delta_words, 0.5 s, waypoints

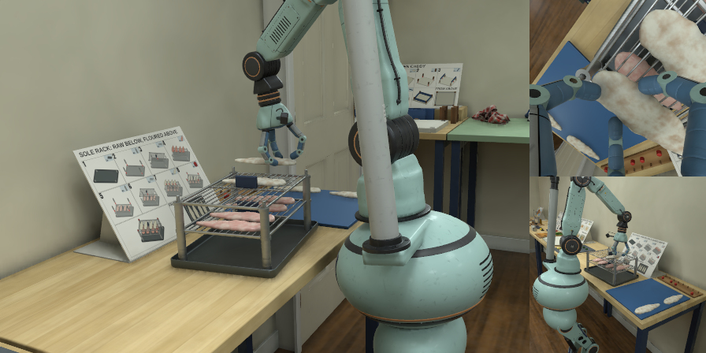R 35 296 1443, 18 98 -3, -96 18 22, 48, tips 0 -28 134, 31 15 137, -30 14 136. Base. Camera 495, -1 23 97, 100 4 0

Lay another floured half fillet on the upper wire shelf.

R left 5 down 6 near 7 tipnear 1 close 15t500499500i492499498m508499497 B500500500
